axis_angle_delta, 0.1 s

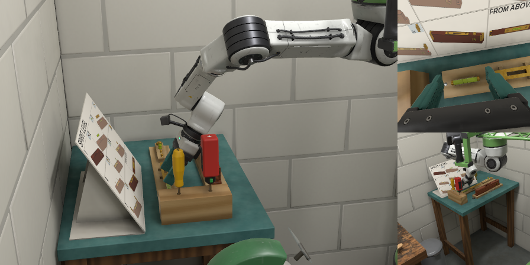R 823 -256 869, 54 -12 -83, -22 -98 0, 84. Base. Camera 1261 1165 1549, -33 -88 -35, -93 36 -3

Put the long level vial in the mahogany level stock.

position: 0.4 0.1 -2.5; rotation: -0.15 -0.27 0.95 0.5
base: 0.0 0.0 0.0
